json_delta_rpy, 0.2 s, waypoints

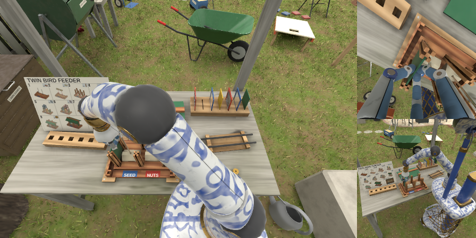R 340 435 956, 1 5 -100, -1 -100 -5, 0, tips 0 -10 147, 5 4 146, -5 4 146. Base. Head 0 54. Camera 13 151 1593, 59 0 -81, 0 -100 0

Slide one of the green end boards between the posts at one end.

{"arm": {"position": {"x": 0.1, "y": 0.0, "z": 0.3}, "thumb": {"thumb_x": 0.0, "thumb_y": 5.0, "thumb_z": -2.5}, "index": {"index_x": -5.5, "index_y": -3.5, "index_z": -3.5}, "middle": {"middle_x": 5.5, "middle_y": -3.5, "middle_z": -3.5}}, "base": {"forward": 0.1, "left": 0.0, "turn_left": 0.0}, "head": {"pan": 0.1, "tilt": 0.0}}
